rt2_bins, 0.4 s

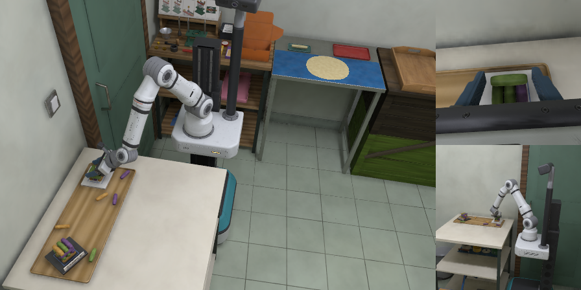R 463 -405 899, -1 -81 -59, -100 1 1, 68. Base. Camera 1472 268 2180, -70 -8 -71, -16 99 5

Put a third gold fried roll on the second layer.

0 147 140 154 123 121 114 97 128 128 128
